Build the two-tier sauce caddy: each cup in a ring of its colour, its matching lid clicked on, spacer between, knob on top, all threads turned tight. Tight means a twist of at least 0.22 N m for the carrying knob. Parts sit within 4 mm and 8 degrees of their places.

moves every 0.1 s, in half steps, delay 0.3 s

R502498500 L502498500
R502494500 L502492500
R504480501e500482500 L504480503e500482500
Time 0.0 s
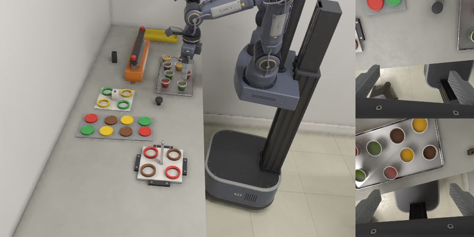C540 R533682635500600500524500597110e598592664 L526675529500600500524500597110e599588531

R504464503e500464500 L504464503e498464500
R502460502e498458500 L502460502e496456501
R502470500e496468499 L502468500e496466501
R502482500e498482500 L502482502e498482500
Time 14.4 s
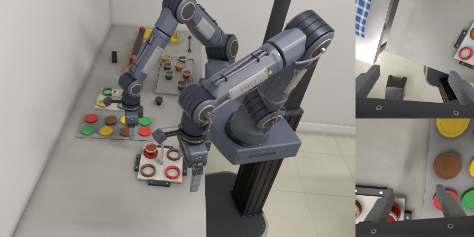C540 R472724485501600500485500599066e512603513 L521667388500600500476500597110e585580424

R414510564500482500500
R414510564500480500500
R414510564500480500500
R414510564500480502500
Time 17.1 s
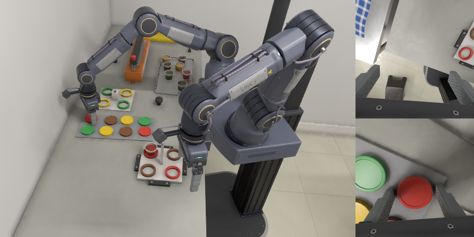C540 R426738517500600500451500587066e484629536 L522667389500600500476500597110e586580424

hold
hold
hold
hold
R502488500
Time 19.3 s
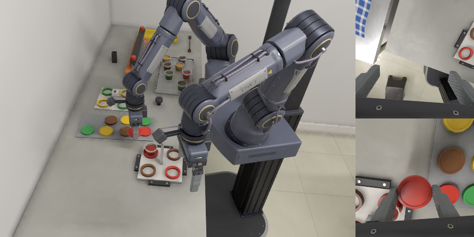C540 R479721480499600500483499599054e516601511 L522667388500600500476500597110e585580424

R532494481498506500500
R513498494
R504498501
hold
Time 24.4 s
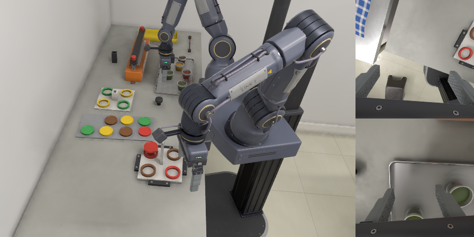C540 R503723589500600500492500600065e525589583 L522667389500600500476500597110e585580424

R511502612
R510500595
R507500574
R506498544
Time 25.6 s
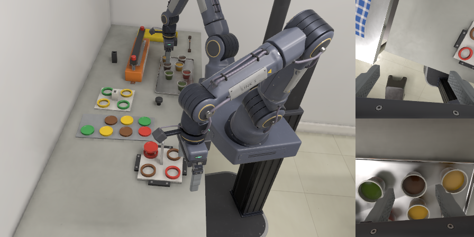C540 R506723630500600500493500600065e531596601 L521667389500600500476500597110e585580424

R502522498
R502506498
R502500498
hold
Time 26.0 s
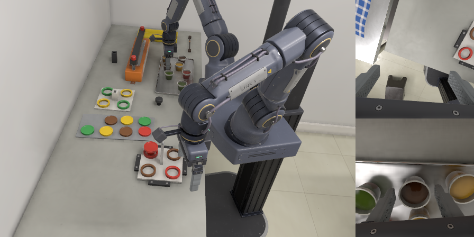C540 R507733629500600500493500600062e527602605 L521667389500600500476500597110e585580424

hold
hold
R502498500500500500483
hold
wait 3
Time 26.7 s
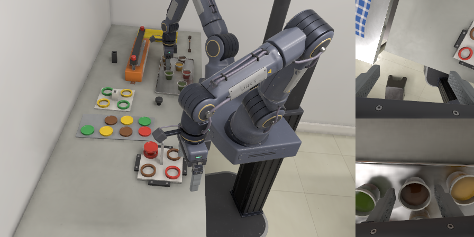C540 R507733629500600500493500600062e527603606 L521667389500600500476500597110e585580424

hold
R502488498
R501468496
R501448482
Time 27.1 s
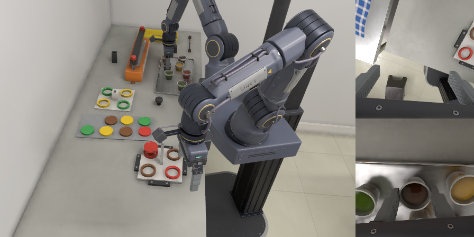C540 R507733629500600500493500600047e527603606 L521667389500600500476500597110e585580424

R502438454
R503450425
R501474405
R502494397
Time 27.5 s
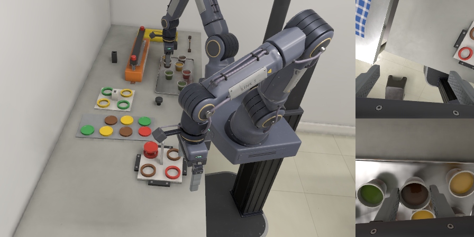C540 R507726627500600500493500600047e529598602 L521667389500600500476500597110e585580424

R503500393
R503500391
R501500392
R501500392
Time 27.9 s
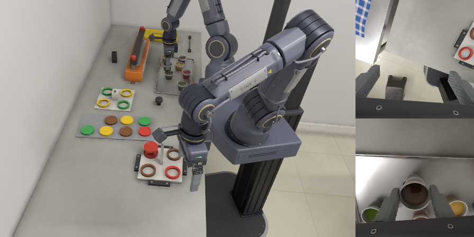C540 R507721606500600500493500600047e532590592 L521667389500600500476500597110e585580424

R501500391
R503500391
R503500393
R503500391
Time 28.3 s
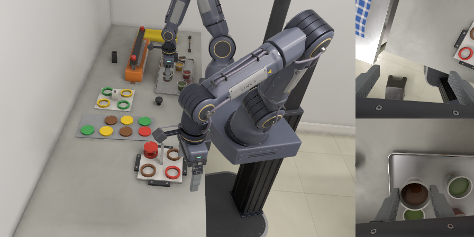C540 R507721583500600501493500600047e527587582 L521667389500600500476500597110e585580424

R505500391
R507500392
R509500392
R511500392
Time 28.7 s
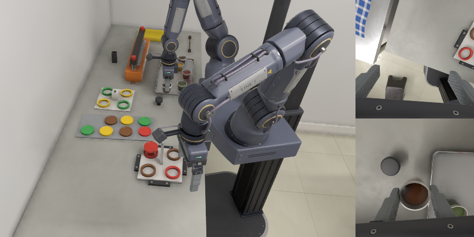C540 R507722560500600501493499600047e520586565 L521667389500600500476500597110e585580424

R513500393
R513500393
R513500391
R513500393
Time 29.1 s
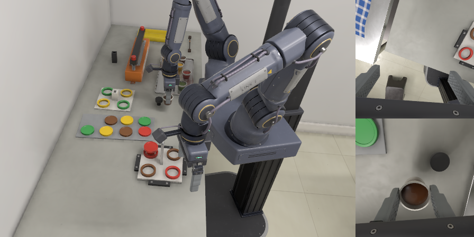C540 R509722537500600501494499600047e519586545 L522667389500600500476500597110e585580424

R513500391
R515500395
R515500395
R513500395
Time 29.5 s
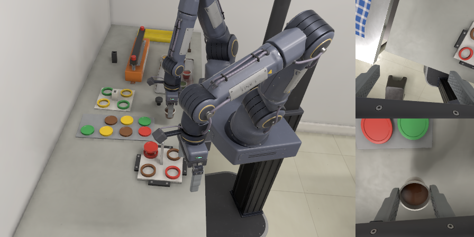C540 R511722514500600501493499600047e525587527 L522667388500600500476500597110e585580424

R513500393
R515498395
R514498399
R512500411
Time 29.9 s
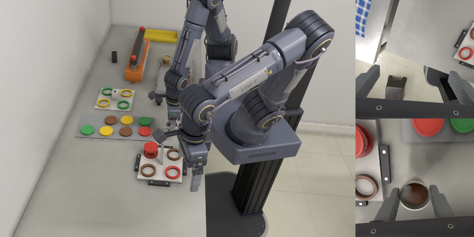C540 R514723491500600501493499600047e532590513 L522667388500600500476500597110e585580424

R508500434
R505498460
R502498486
hold
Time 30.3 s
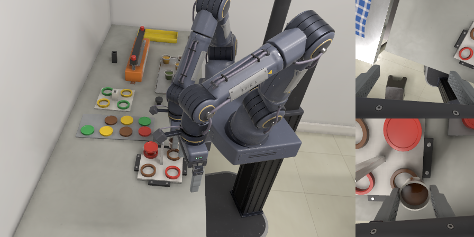C540 R516723471500600501493499600047e538595503 L522667388500600500476500597110e585580424

hold
hold
hold
R499500504
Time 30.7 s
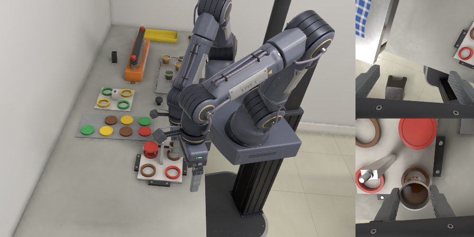C540 R517723467500600501493499600047e539596500 L522667388500600500476500597110e585580424

hold
R501498504
hold
R502498502
R502502502
R502518502
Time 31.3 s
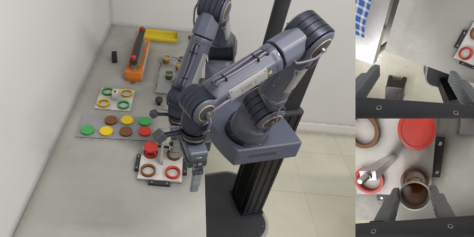C540 R517723468500600500493500600047e539596500 L522667388500600500476500597110e585580424

R502534502498498500500
R502538502
R502530502
R502518502
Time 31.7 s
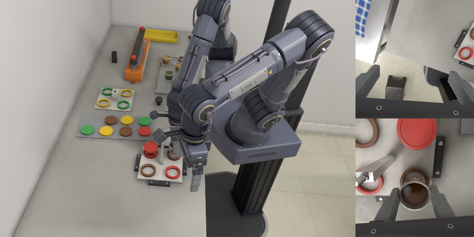C540 R517725468500600500493500600047e539597499 L522667388500600500476500597110e585580424

R502506502
hold
hold
R502500502500500500515 L502498502500500500460
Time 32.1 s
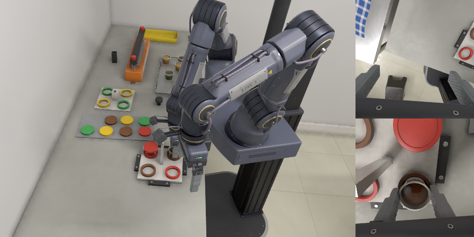C540 R517731468500600500492500600047e536602496 L522667388500600500476500597110e585580424

L502498502500500500460
L502498502500500500460
L502498502500500500464
hold
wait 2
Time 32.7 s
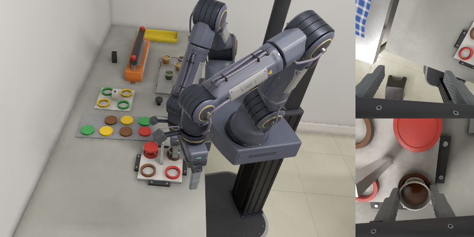C540 R517731468500600500492500600047e536602496 L522667388500600500476500597087e585580424

hold
hold
hold
R501488504 L498502510
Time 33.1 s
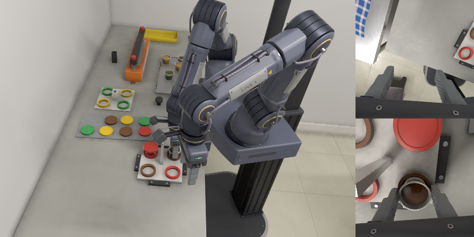C540 R517731468500600500492500600058e536602496 L522667388500600500476500597066e585580424

R501470504 L492510523500498500500
R497462526 L482520544500496500500
R491470561 L473530560500494500500
R486482593 L467538573500492500500
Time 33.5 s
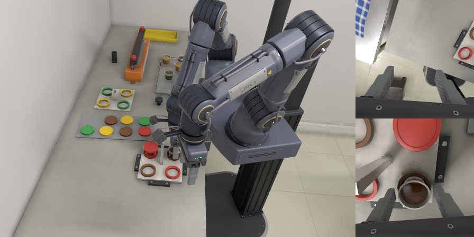C540 R517730468500600500492500600062e536601496 L521668389500600500476500597066e585580424

R486492603 L464540577500492500500
R485498607 L464540579500490502500
R485500609 L464540579500490502500
R485498607 L464540577500492500500
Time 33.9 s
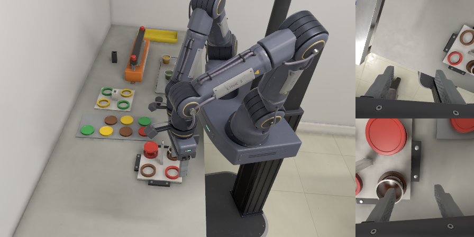C540 R515724482500600500493500600062e535594505 L515675402501600501471500596066e582580424

R485498607 L462540577500492500500
R485500605 L464540577500492500500
R485500607 L466540577500492500500
R485498607 L464540577500492502500
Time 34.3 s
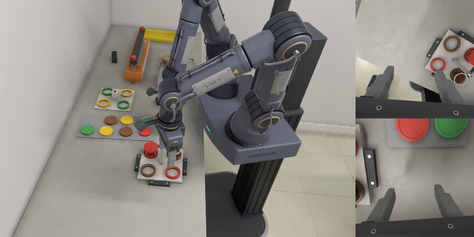C540 R511724505500600499492501600062e527590518 L507684418501600500465500594066e573581423

R485498607 L464540577500492502500
R485500607 L464540577500492500500
R485500609 L462542577500490500500
R489500606 L464540577500490502500
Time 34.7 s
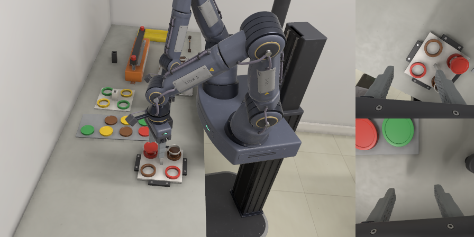C540 R508724527501600499492501600062e519588533 L499693434500600500459500591066e560584426

R499500608 L464540577502492502500
R510498605 L464540575502492500500
R518498605 L464542575500492500500
R530500605 L464542577500492502500
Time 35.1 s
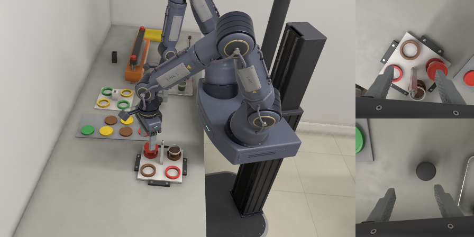C540 R505724550501600499492501600062e515588552 L490702451500600499453501588066e545588433

R541500601 L464540577500492502500
R548498594 L465540573500492500500
R551498590 L465540571502492500500
R551500590 L465540571502492502500
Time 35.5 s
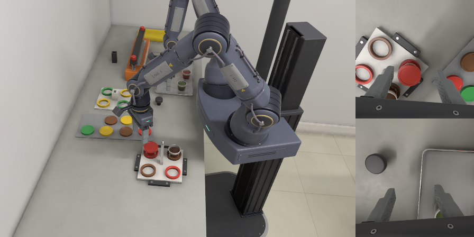C540 R510724572500600499492501600062e519588572 L482711467500600499448501585066e532594444

R553500593 L465540573500492502500
R554498595e551504544 L465540573500492500500
R555498591e545504534 L465538569502492500500
R549498580 L471534560502492502500
